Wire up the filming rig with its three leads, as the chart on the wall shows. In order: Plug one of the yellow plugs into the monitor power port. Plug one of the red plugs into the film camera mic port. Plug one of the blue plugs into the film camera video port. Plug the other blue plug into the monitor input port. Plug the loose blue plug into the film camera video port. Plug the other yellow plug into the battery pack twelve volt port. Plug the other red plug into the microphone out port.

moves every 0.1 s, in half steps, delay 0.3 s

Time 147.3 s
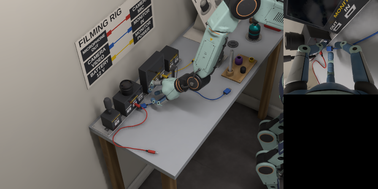C547 R485813541428562532556579474026t500479647i518510646m482511646e566696532

R479512502t500505500i496498500m504498500
R477516506t500505500i496498500
R480516509t500505500i496498500m504498500
R482518510t500505500i496498500m504498500
R482522510t500505500i496498500m504498500
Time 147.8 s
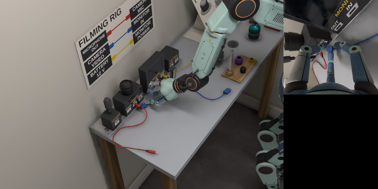C547 R481815541428562533556579474018t500484647i515509647m485509646e564699533

R486526507t500504500i496497500m504497500
R491528504i496498500m504497500
R494524502t500507497i492495496m508495496
R499518498t500513493i483490489m517490489
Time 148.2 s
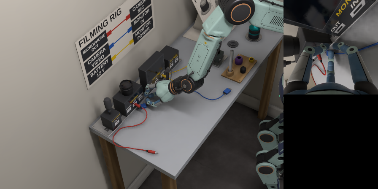C547 R477820543429562533556579474008t500490647i511506647m489507647e561704534

R510512490t500499500i500500501m500501501
R523508480t500498501i502501502m498503503
R528504474m497504503
R528502474
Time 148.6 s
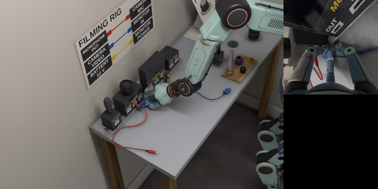C547 R478823543428562532556579474000t500492646i506503645m494502644e559707533

R526502475i500502500m499504502
R526502475m499505502
R528502474
R528502474m499505501
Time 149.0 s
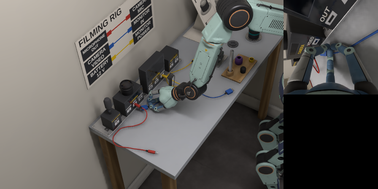C547 R483823537428562532556579474002t500490647i508504647m492502646e561705529

R529502475m499505501
R526502475i501502501m499506501
R519502485i501502500
hold
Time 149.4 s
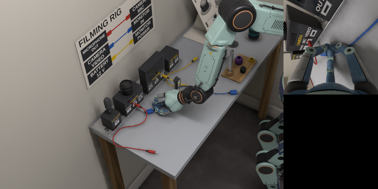C547 R489823532428561532556579474002t500490647i508504646m492503647e562704525

Ri500502500m498506501
hold
hold
Ri501502501
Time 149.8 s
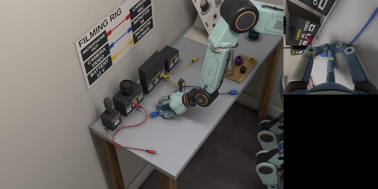C547 R491823530428561532556579474003t500490647i508504646m492504646e563703524

hold
R502502499m498506502
R498488501
R493470504
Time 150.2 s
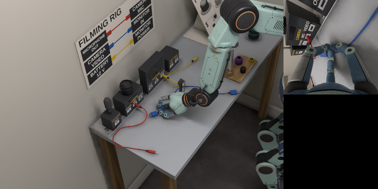C547 R491823530428562532556579474003t500490647i508505646m492504646e563703524

R493468504494514502500i500500501
R498478501485534506500i500499500m501498500
R501490497480544506500m501496499
R499494498478548507500i499499499m501495499
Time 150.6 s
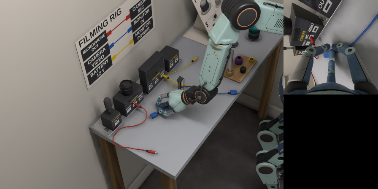C547 R491818531429562534554578470007t500490647i509506647m490510648e565700524

R499496498476550507500m501497499
R500496500474550508500
R500496500474550508500
R500496500473548506500t500497500i503501500m497501500
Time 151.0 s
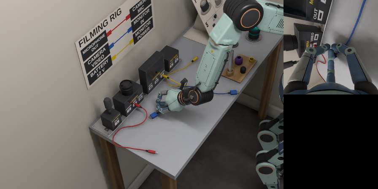C547 R491817531442566548531572438004t500490647i508505646m491505647e566700521

R500496500473548506500t500485500i513507500m487508500
R498496501473548506500t500484500i515508500m486508500
R498496501473548506500
R500496500473546506500
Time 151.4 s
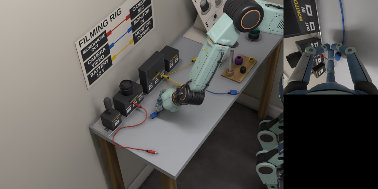C547 R491816531455573552504560420010t500486647i511506646m489506647e565700521

R500496500472548505500
R499496503470548506500
R499498503472546505500
R499498503471546503500
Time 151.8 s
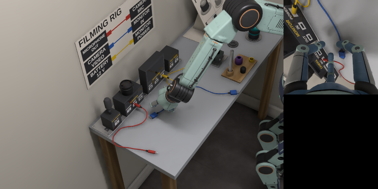C547 R492816531470582549471541413036t500474647i523513646m478513647e565700523

R501496502470546501500
R499496503470546501500
R499498503470546501500
R501498504470546501500
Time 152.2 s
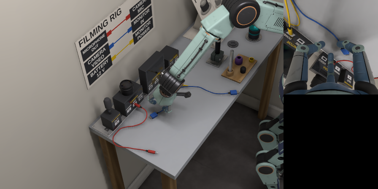C547 R492815531485592535437518425037t500474647i523513646m477513647e564700528

R502496503471546500500
R502496503470548499500
R502498503470546499500
R501498504470546499500
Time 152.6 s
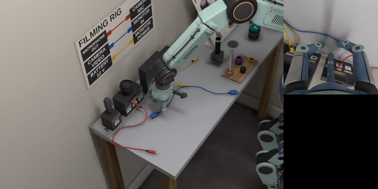C547 R493815531494598517414504450037t500474647i523513646m477513647e563699534

R501498504469546497500
R501498504469546497500
R502498503469546497500
R503498505469546494500
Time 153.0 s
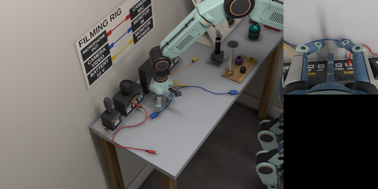C547 R493814531498600496401498483037t500474647i523513646m477513647e563699540

R503498505468546492500
R502500503470546491500
R502500503471546493500
R504500502470546491500
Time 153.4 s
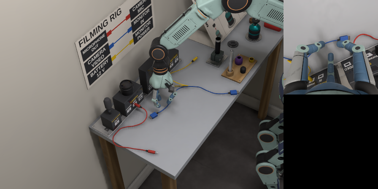C547 R494814532497596474402502519037t500474647i523513646m477513647e563699547

R505498504470546491500
R505500504470548491500
R502500503472546490500
R504500502471546489500
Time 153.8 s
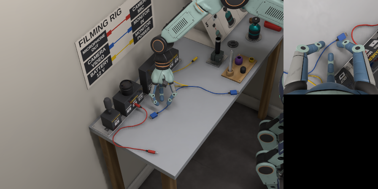C547 R494814532492590457413514546037t500474647i523513646m477513647e563699554

R504500502471546489500
R504500502472546487500
R506500501472546487500
R504500502472546487500
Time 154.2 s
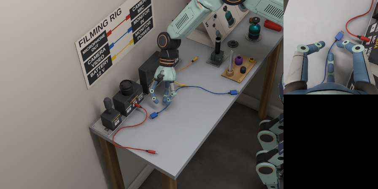C547 R495813532481580443436534569037t500474647i523513646m477513647e564699559

R504500502472546487500
R506500501474546486500
R506498501474546486500
R504498499474546486500
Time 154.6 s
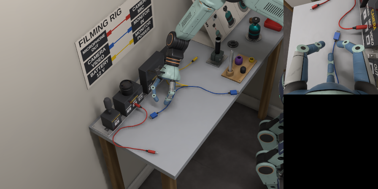C547 R495813532467570436467555577037t500474647i523513646m477513647e565698562

R504500499475548485500
R504500499475548485500
R504500499484532491500
hold
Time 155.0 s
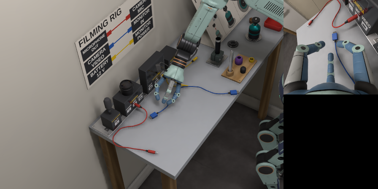C547 R496812532452562438501571570037t500474647i523513646m477513647e566697562

R500500500
R500500500500500500500
hold
hold
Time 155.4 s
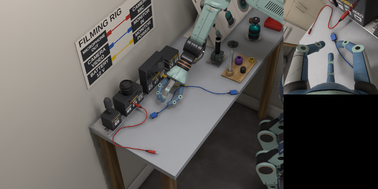C547 R496812532446560441514576564037t500474647i523513646m477513647e566696562

R500500500492516496500
R502498499482536488500
R506498498478548486500
R506500498479550487500
R505500497482548488500
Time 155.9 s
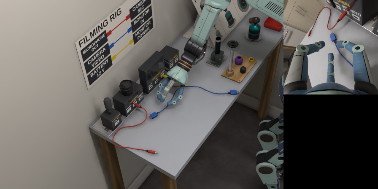C547 R496812532441558445525579556037t500474647i523513646m477513647e567695561

R502500496483544490500
R501502497488528493500
hold
R500500500500502500500
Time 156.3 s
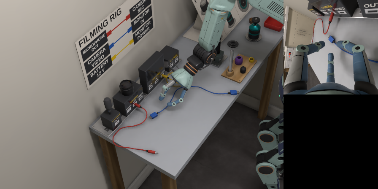C547 R497812532429557460549582530037t500474647i523513646m477513647e567693556

hold
hold
hold
hold
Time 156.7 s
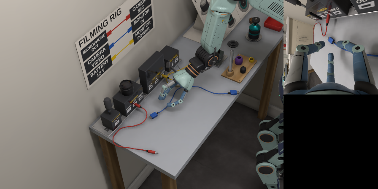C547 R497812532427557462551582526037t500474647i523513646m477513647e567693555

R484512491500492500500
R470522484500482500500
R465526480500480500500
R466524482500482500500
R465524478500488500500
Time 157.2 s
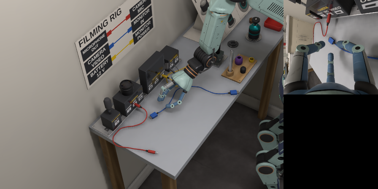C547 R492815530431557456549582531037t500474647i523513646m477513647e565696555

R468524478
R476520482
R486516490t500507500i495497500m505497500
R495510496t500513500i490494500m511494500
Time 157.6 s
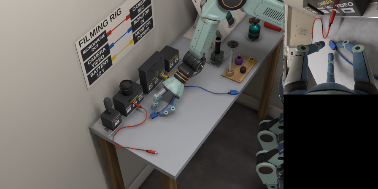C547 R486820525434558451546582534037t500474647i523513646m477513647e561704554

R499506498t500513500i490495500
R500506500t500506500i491496500m505498500
Rt500502498i496499498m505498497
R500504500t500509494i485494491m516493491
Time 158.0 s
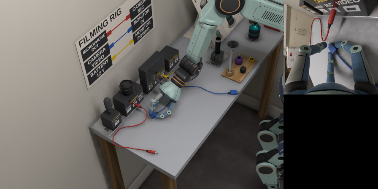C547 R484822524434557452546582534020t500485647i518509647m484509647e559706553

Rt500517489i476489483m525488483
Rt500522485i468485475m533484474
Ri467486474m534486473
Rt500513491i466486474m535486473
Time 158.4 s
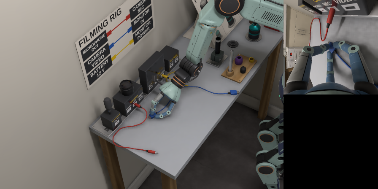C547 R484823524434557452546582534010t500494642i516504645m484504646e559707553

Rt500512492
hold
R500498500i466487474m535487473
R500488500t500511493
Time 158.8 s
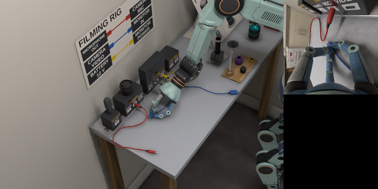C547 R484823524434557452546582534006t500498639i515503644m485503645e559707553

R500474500
R500462500
R500458500
R500472500i465488473m536487472
